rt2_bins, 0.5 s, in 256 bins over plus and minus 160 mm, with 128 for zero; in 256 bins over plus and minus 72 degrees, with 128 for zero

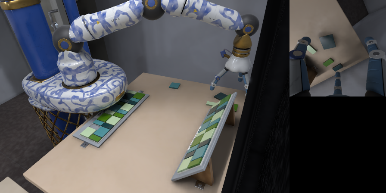R 615 293 51, -5 2 -100, 92 39 -4, 142, tips 0 -82 146, 71 41 147, -71 41 147. Base. Camera 732 -472 523, -50 67 -55, 84 53 -12

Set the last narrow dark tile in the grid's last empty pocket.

0 130 127 121 128 128 128 0 128 128 128 128 128 128 128 128 128 128 128 128
